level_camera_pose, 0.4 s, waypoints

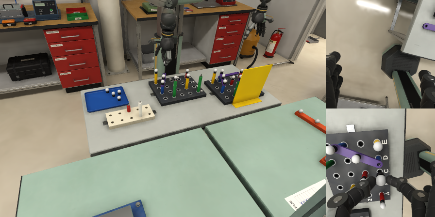R 34 532 1020, -2 100 6, -37 -6 93, 14, tips 0 -16 145, 23 86 142, 0 16 146, -23 82 143. L 620 487 1345, 0 100 0, -85 0 -52, 126, tips 0 76 145, 23 -74 147, 0 -74 147, -23 -74 147. Base. Camera 1540, 3 65 76, 100 -4 0
R509633505498600506463494593014t500500500i500500500m500500500r500500500 L655622586500600500415500448126t500500500i500500500m500500500r500500500 B500500500

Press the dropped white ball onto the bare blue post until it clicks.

R508640505498600506463494593000t500505498m500492497
